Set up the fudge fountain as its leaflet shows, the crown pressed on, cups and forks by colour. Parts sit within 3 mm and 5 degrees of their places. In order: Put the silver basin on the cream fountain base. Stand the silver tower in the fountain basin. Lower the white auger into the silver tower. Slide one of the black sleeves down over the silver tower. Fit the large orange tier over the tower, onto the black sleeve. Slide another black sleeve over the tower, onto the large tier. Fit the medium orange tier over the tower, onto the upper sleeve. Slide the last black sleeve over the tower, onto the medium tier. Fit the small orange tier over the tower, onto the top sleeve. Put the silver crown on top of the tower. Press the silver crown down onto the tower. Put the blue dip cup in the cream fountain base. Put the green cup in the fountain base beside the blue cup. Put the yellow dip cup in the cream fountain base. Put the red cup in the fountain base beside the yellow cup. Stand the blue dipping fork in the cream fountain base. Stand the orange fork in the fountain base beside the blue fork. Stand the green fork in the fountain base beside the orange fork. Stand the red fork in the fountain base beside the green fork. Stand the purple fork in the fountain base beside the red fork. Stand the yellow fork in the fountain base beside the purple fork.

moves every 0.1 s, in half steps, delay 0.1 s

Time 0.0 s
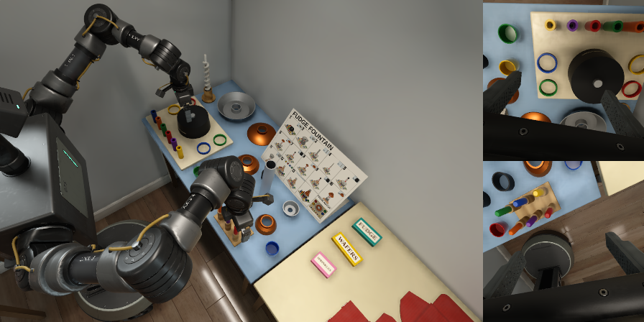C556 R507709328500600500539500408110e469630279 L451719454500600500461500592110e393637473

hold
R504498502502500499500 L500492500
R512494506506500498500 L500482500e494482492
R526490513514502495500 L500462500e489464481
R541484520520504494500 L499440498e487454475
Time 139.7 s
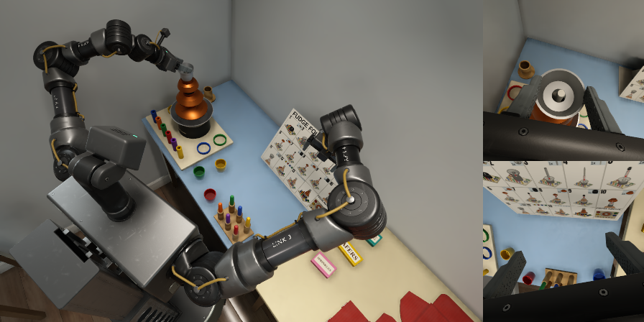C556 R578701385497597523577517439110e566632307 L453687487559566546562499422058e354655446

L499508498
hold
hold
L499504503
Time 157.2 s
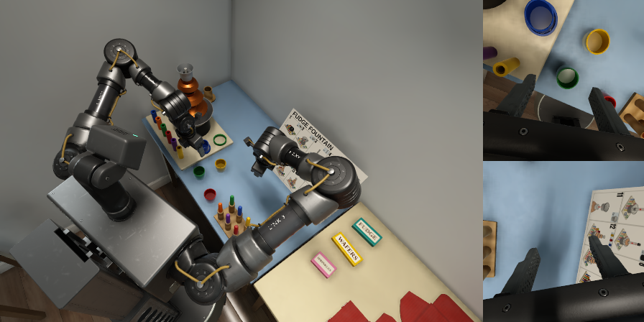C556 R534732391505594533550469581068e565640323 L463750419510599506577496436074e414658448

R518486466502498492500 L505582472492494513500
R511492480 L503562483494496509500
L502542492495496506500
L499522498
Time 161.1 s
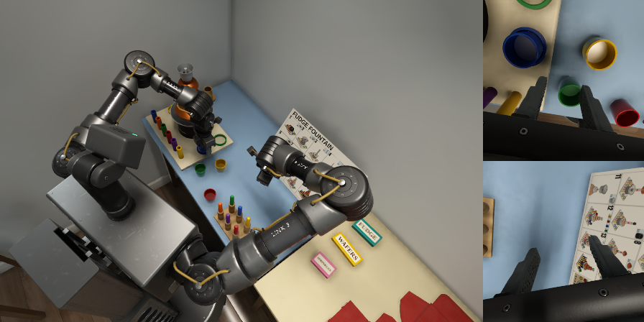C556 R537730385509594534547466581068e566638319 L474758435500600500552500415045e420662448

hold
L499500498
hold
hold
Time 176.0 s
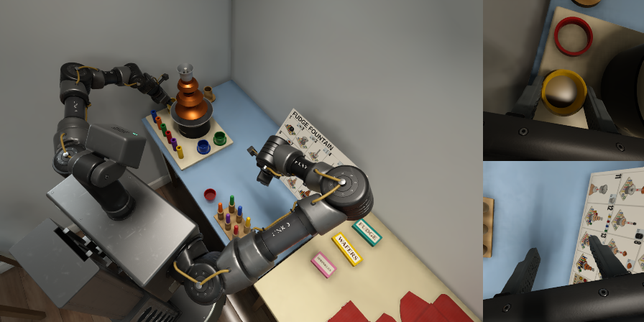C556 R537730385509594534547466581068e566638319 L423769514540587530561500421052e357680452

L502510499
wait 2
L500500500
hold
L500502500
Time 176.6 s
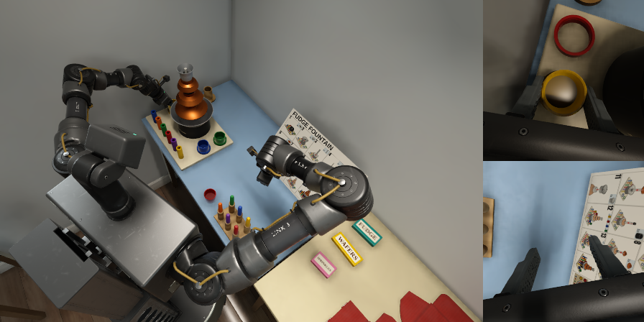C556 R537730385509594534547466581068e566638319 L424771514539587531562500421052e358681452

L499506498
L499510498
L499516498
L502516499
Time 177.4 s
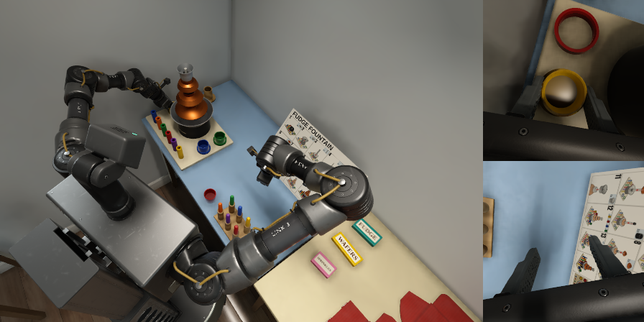C556 R537730385509594534547466581068e566638319 L424774514539587531562500421052e359683452

hold
hold
L500502500500500500516
hold
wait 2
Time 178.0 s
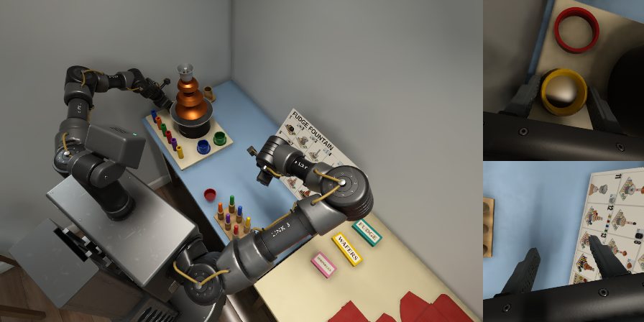C556 R537730385509594534547466581068e566638319 L423775514539587531562500421068e359684452

L500496500
L498484497
L495470496
L490452492
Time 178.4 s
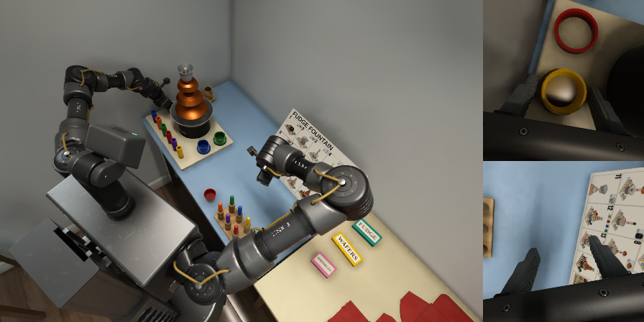C556 R537730385509594534547466581068e566638319 L423772513539587531561500421068e357682452

L482440488500500500506
L464440469498502504500
L444446451496504508500
L435452431494504509500
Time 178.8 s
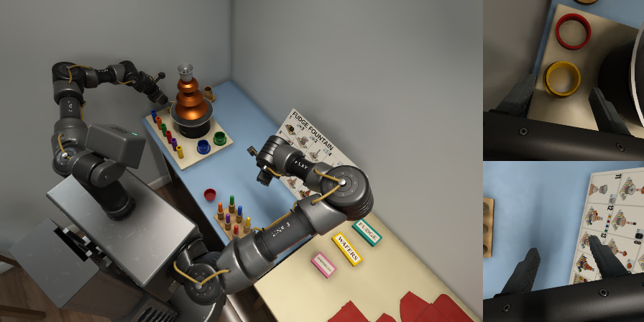C556 R537730385509594534547466581068e566638319 L416761508538588529561501421074e348676448

L437456412495504511500e422476457
L451460398495506511500
L468464391495506511500
L490470388492506510500
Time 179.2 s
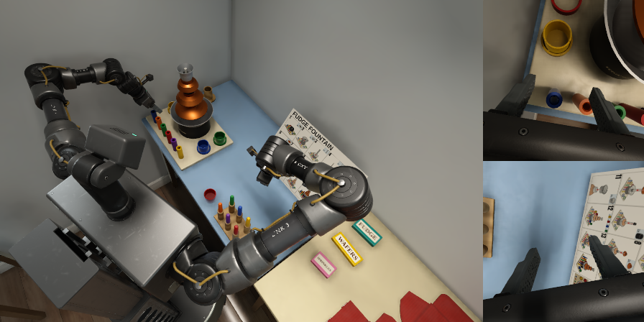C556 R537730385509594534547466581068e566638319 L406752489533591526558502419074e333673439

L511478386492506510500
L531486386492506510500
L543492390494504512500
L556494395495504511500e566458535
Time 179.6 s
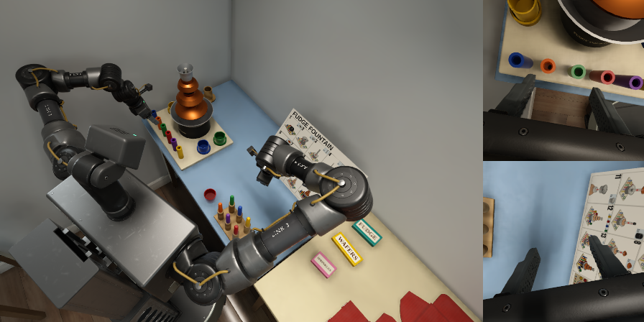C556 R537730385509594534547466581068e566638319 L411749466527594521555503417074e334671440

L566500398492506510500
L571502402492506510500
L573506406492506510500
L578508409494506509500
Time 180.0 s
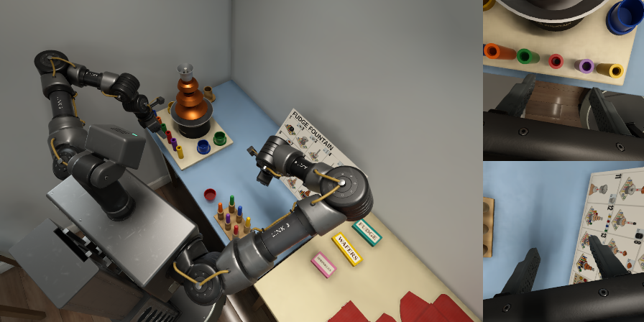C556 R537730385509594534547466581068e566638319 L424749446521596517552504414074e354662449

L579510411494506509500e654464530
L581512413494506509500e661468518
L583512413491506508500e663476504
L582514414491504508500e658488493
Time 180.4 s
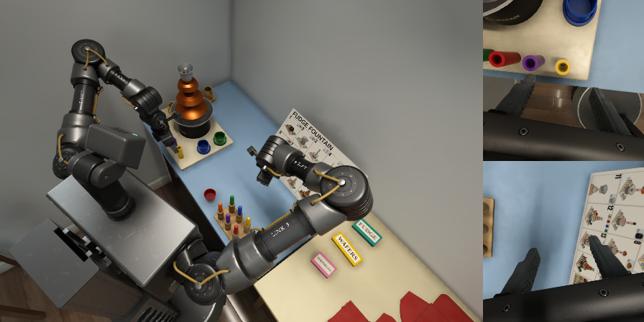C556 R537730385509594534547466581068e566638319 L441751429515598512548503412074e387656453

L583516416494504509500e657494481
L582518414494506509500e651500469
L580518415493506507500e637506459
L578522417493506507500
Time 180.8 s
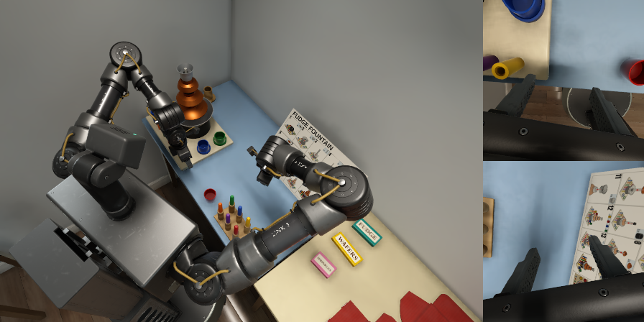C556 R537730385509594534547466581068e566638319 L457755412509599507545503411074e417655447

L579524414493506507500
L573528413493506507500
L570530415493504507500
L557534424495504506500
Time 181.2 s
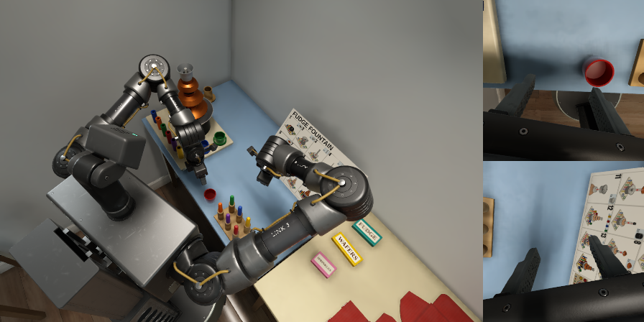C556 R537730385509594534547466581068e566638319 L472760394504600503541501409074e440661436

L543536439496504505500e569532452
L524532461498504504500
L511524480497502502500
L503512493
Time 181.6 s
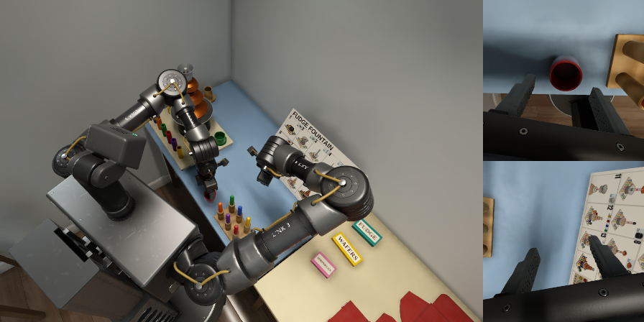C556 R537730385509594534547466581068e566638319 L479767385500600500539500408074e451666429

hold
L500500500
hold
hold
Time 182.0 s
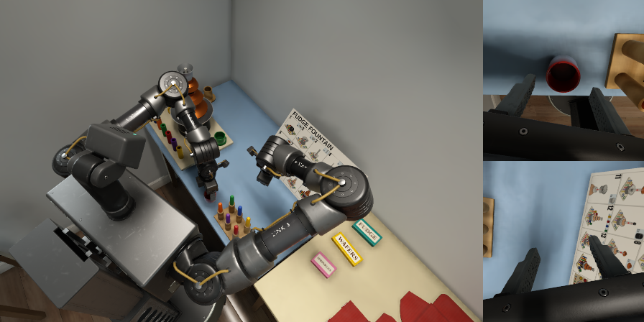C556 R537730385509594534547466581068e566638319 L479767385500600500539500408074e451667429

L499514503
L499530503
L501548502
L502556499
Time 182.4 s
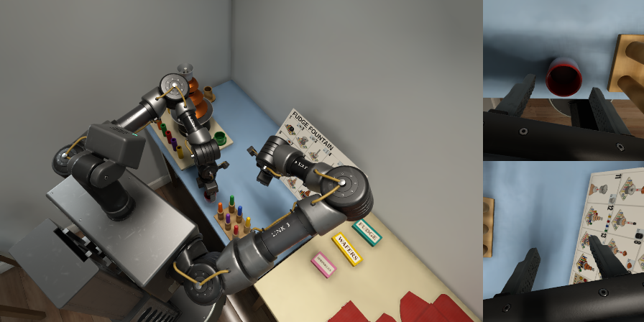C556 R537730385509594534547466581068e566638319 L479773385500600500539500408074e451672430

L500548500
L500530500
L500514500
hold
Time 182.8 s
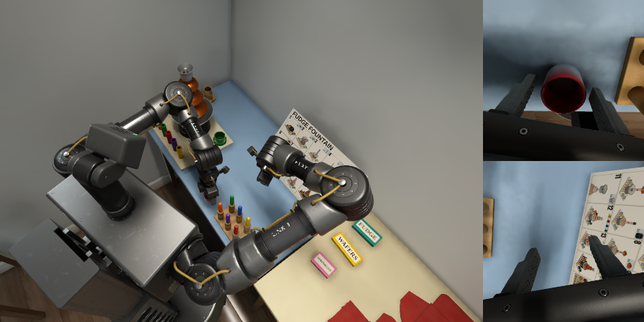C556 R537730385509594534547466581068e566638319 L479780385500600500539500408074e452678429

hold
L500500500500500500472
hold
hold
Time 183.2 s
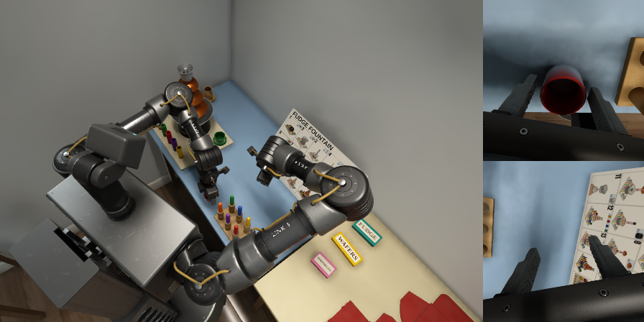C556 R537730385509594534547466581068e566638319 L479780385500600500539500408056e452678429

hold
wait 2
L499486498500500500492
L499470498
L500444500
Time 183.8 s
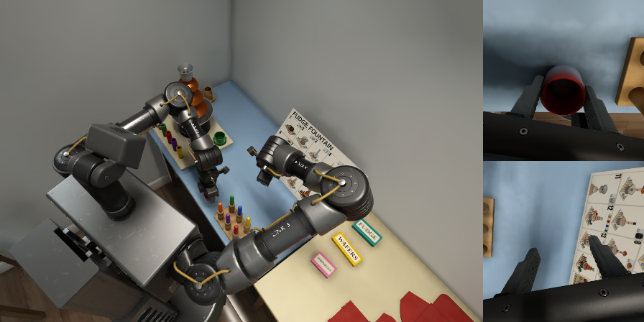C556 R537730385509594534547466581068e566638319 L479778385500600500539500408053e452676430

L498424501e492432496
L498418501
L497426499
L499448498
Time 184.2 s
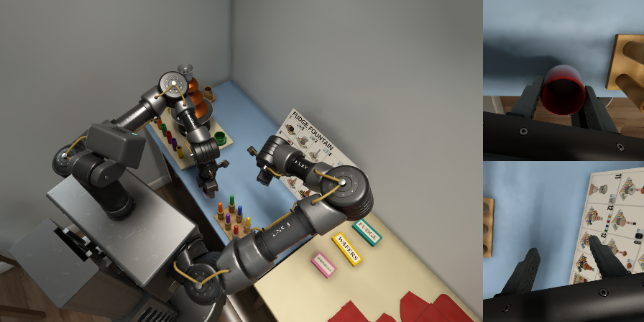C556 R537730385509594534547466581068e566638319 L479764385501600500539500408053e449663430

L500468500
L500484500
hold
hold
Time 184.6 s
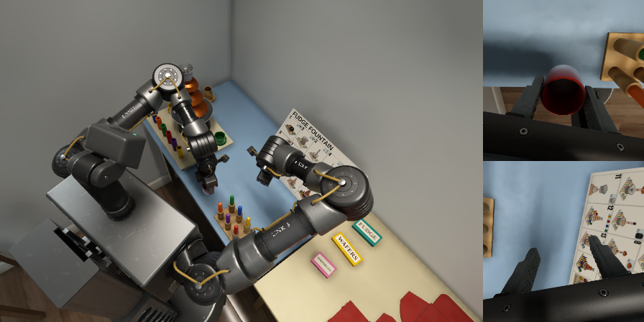C556 R537730385509594534547466581068e566638319 L478758385500600500539500408053e448659429

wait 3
R500494500 L500496500
R500486500e500488500 L500486500e502484496
R500476500e500476500 L500476500e502472496
R499466498e501466502 L500466500e502464499
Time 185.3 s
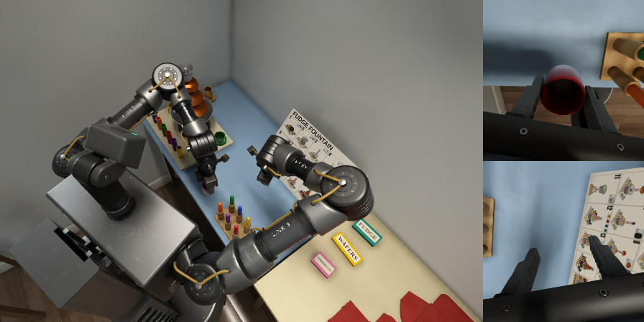C556 R537728385509594534547466581068e566635319 L479756385500600500539500408053e448656429

R499458498e500458500 L500458500e502460499
R498450501e499452498 L500448500e500452500
R498442501e498448497 L500442500e497446499
R500444500e498448497 L497444499e497446499
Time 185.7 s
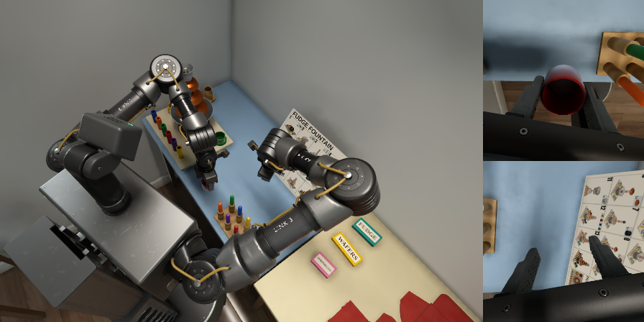C556 R537719385509594534547466581068e566626318 L479747385500600500539500408053e448647429

R500450500e499452498 L497450499e500452500
R500456500e500456500 L500454500e502456499
R500456500e500456500 L500456500e502456499
R500458500e500456500 L500458500e502456499
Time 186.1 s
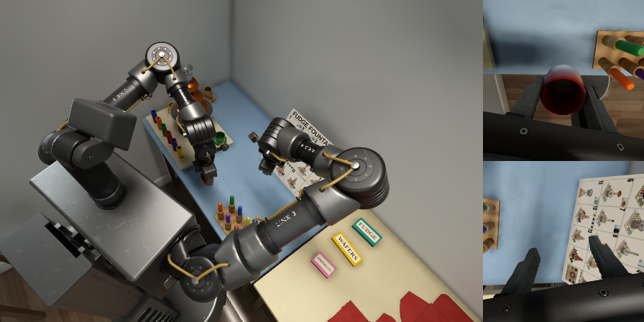C556 R537709385509594534547466581068e566616318 L479737385500600500539500408053e448637429

R499456498e500456500 L500456500e502456499
R499456498e501456502 L500456500e502458499
R500450500e500452500 L500450500e500452500
R500452500e500452500 L500452500e502454499
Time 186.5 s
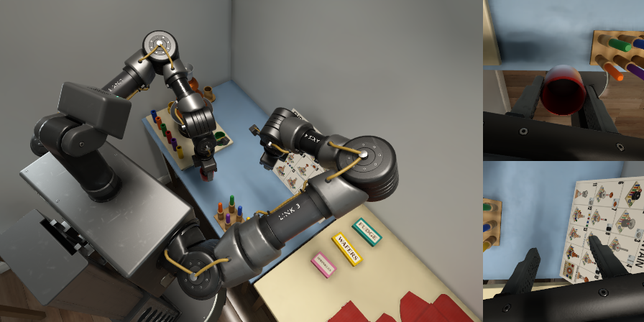C556 R537700385509594534547466581068e566607318 L479728385500600500539500408053e448628429

R500454500e500454500 L500452500e502454499
R499454498e500454500 L497454499e502454499
R500452500e500452500 L499452498e502452499
R498450501e500452500 L500450500e502450499
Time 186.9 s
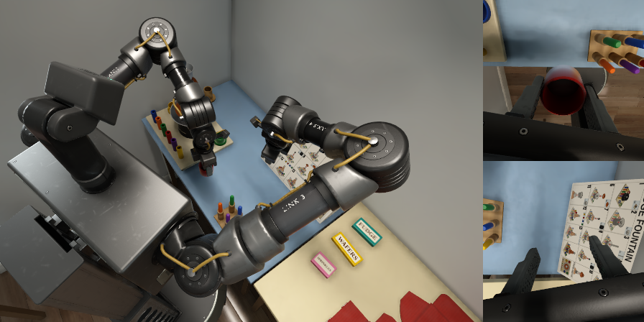C556 R537690385509594534547466581068e566597318 L478718385500600500539500408053e448619429

R498452501e498452501 L500450500e502452499
R499456498e500454500 L498456501e502456499
R500454500e500454500 L498454501e500454500
R500452500e500454500 L500452500e502454499
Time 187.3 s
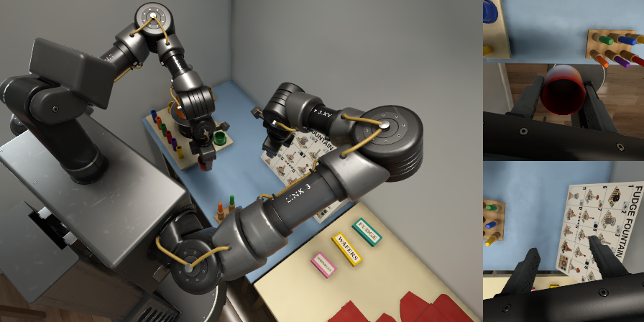C556 R537681385509594534547466581068e566588318 L478709385500600500539500408053e448609429

R500452500e500452500 L500450500e502452499
R499452498e500452500 L499452498e502454499
R500454500e501454502 L500454500e502454499
R500464500e501460504 L500464500e504462499
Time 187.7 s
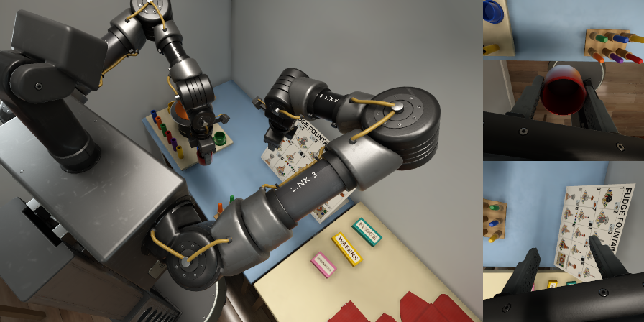C556 R537671385509594534547466581068e566578318 L478699385500600500539500408053e448599429

R500474500e501468504 L500474500e504472499
R500484500 L500484500
hold
hold
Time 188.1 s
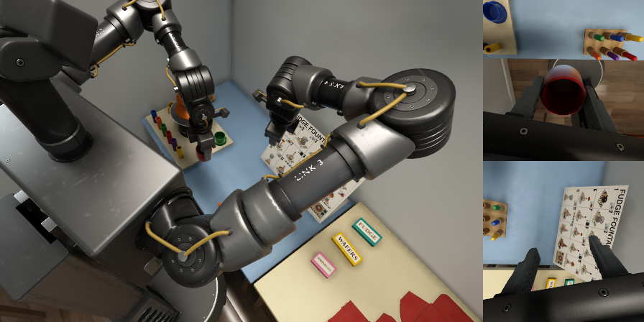C556 R537666385509594534547466581068e566574319 L478695385500600500539500408053e448596429

hold
hold
B500500502
B500500511
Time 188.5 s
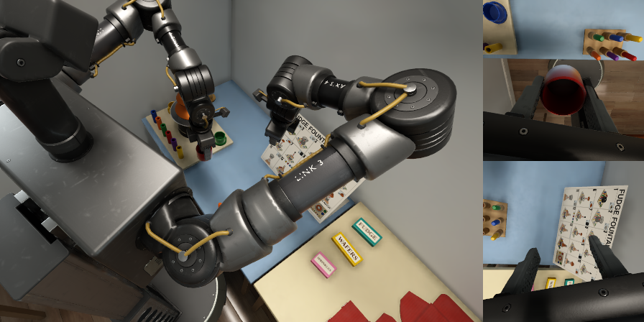C556 R537666385509594534547466581068e566574319 L478694385500600500539500408053e448596429

B500500527
R497500502 L497500502 B500500544
R495500506 B500500557
R493498507 B500500564
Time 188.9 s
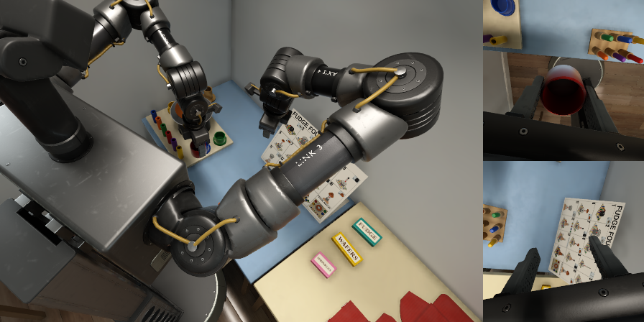C556 R528666397505593535538466586068e564574335 L469695390500600500550500413053e434596431

R493498505 B500500568
L497498499 B500500566
B500500560
B500500549
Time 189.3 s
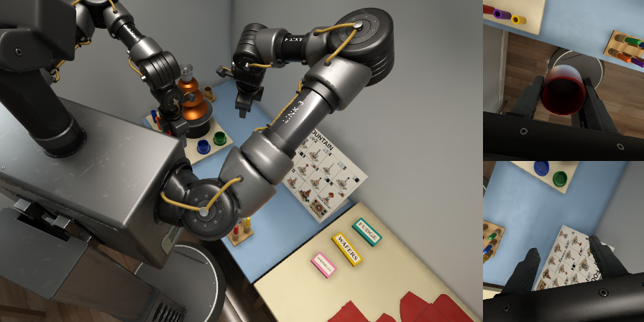C556 R507666416498594535520466592068e555574362 L451695397500600500566500425053e409596430

L503498498 B500500536
R505500497 B500500521
B503500505
L505498497501500502500 B511500496
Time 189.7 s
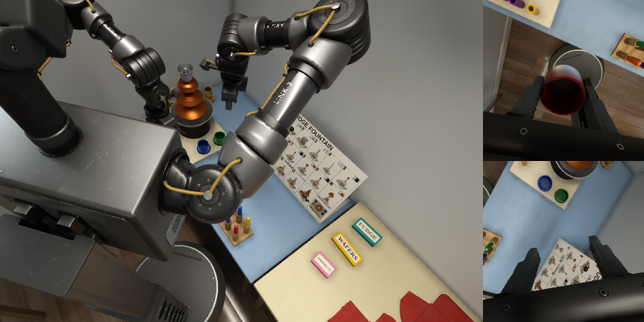C556 R500666421496594535513466593068e552574371 L445694399501600500571500430053e401596429

R504500499 B523500492
B535500490
L502504513 B545499487
B553499485
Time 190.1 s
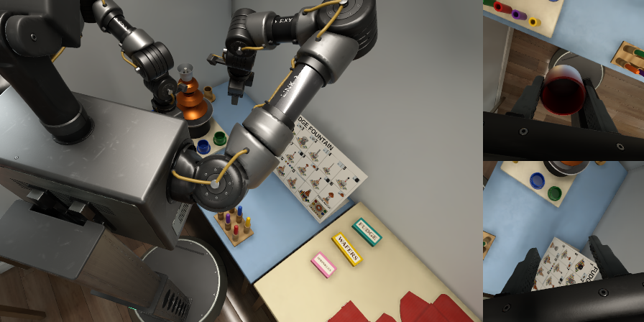C556 R507666431497593536516465592068e557574380 L452694411500600501569501428053e409595442

B558499485
R503500501 B560499485
B560499484
B558499485
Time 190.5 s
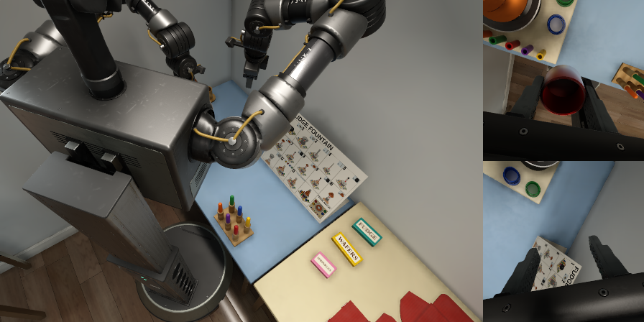C556 R521666453498594535520466592068e568574399 L464695436500600500565500424053e422596468

B554499486
B547499488
B537500491
B526500494
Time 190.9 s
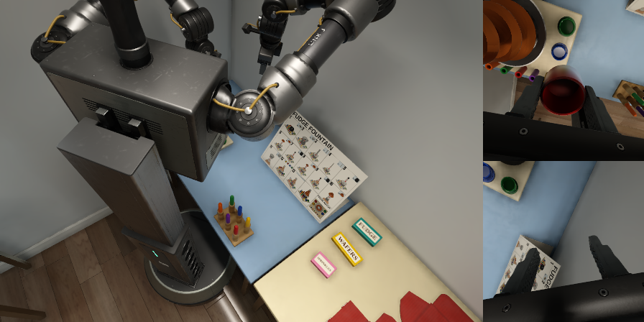C556 R532667470499594535524466591068e577574413 L475695455500600500563500422053e434596488

B514500496
hold
hold
hold
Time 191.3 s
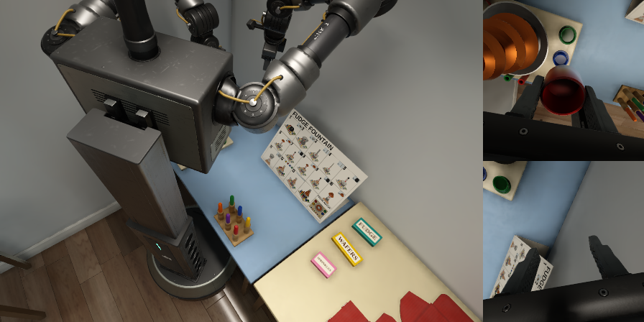C556 R533666472500594535524466591068e579574416 L477694457500600500562500422053e436596491

hold
hold
L500506517500504500500
L500510529500508500500
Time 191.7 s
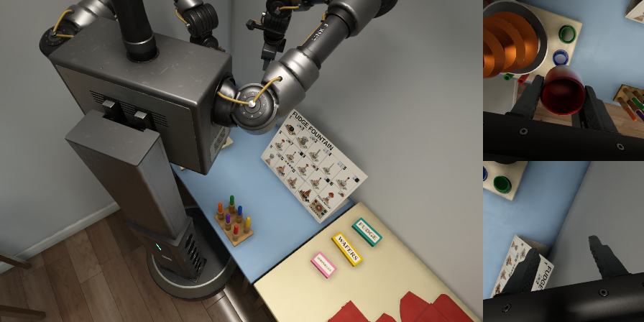C556 R534666472500594535525466591068e579574416 L477695458500600500561500421053e436596491

L510514554500516500500
L526514579500524500500
L538514600500530500500
L546514609500532500500
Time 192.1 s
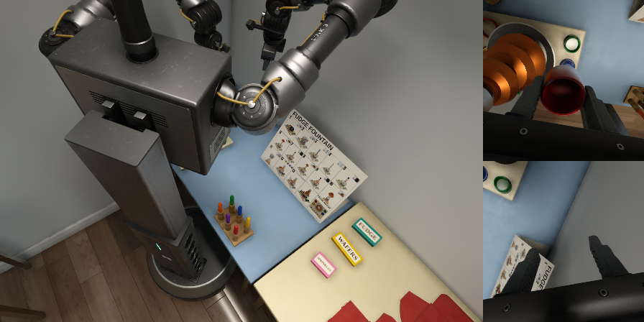C556 R533666472500593535524466591068e579574416 L481698472499600500549500413053e433598494

L546518612502532499500e512510496
L540524611502532499500e520514494
L529532609502532499500e523524494
L517542605502534499500e521532495
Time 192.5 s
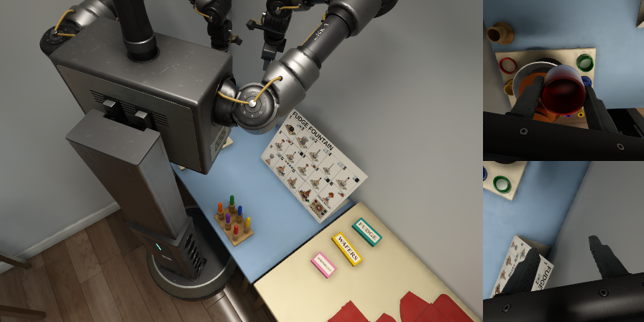C556 R534666472500594535525466591068e579574416 L489703495499600500528500404053e436602493

L500554602501534497500e513544501
L484566596501534497500e498566508
L465576583500532500500e485580517
L449584567500532500500e474586518
